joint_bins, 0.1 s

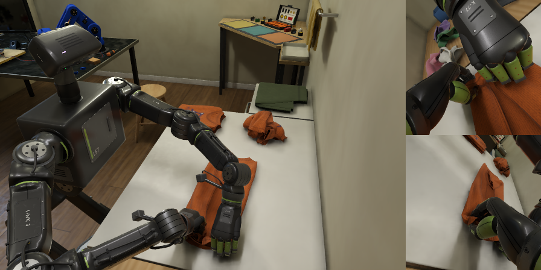R joints 68 55 -76 104 105 -59 -46, 432 -152 15, 0 6 -100, 8 100 6, 3, tips 16 43 120, 21 60 124, 4 62 123, -12 62 121, -28 63 109. L joints 79 -11 -80 36 103 -66 -54, 540 -155 14, 0 3 -100, 7 100 3, 3, tips 17 -44 120, 21 -61 124, 4 -62 123, -13 -62 121, -28 -64 109. Torso joints 322. Base. Camera 649 -693 776, -23 80 -56, 96 27 -2

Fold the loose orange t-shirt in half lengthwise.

128 127 128 128 128 128 129 0 128 129 128 128 128 128 128 128 129 128 128 128 128 128 128 128 129 128 130 128 128 129 0 128 128 128 128 129 128 128 129 129 128 128 128 128 128 128 128 128 128 128
